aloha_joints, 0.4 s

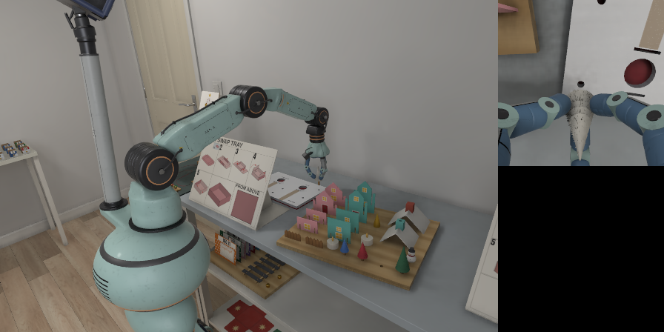R joints 4 62 50 -1 63 -71, 667 -45 82, -1 -1 -100, 37 93 -2, 20, tips 0 -19 146, 15 9 146, -16 8 146. Torso joints 306. Base. Camera -400 -899 701, 59 72 -38, 74 -66 -10
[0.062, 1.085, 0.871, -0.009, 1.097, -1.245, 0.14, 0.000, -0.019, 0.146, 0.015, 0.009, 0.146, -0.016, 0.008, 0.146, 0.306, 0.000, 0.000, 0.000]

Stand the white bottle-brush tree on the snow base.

[0.062, 1.109, 0.876, -0.009, 1.065, -1.241, 0.03, 0.000, -0.010, 0.142, 0.002, 0.001, 0.139, -0.004, 0.001, 0.141, 0.306, 0.000, 0.000, 0.000]
